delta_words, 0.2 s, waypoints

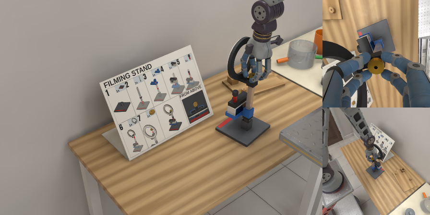R 306 773 1202, -5 100 6, 44 7 -89, 18, tips 18 -17 147, 18 17 147, -18 16 146, -18 -16 146. Camera 1030, -1 60 80, 100 2 0

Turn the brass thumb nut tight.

R tipaway 0 close 4t500504500i500496500m500497500r500503500
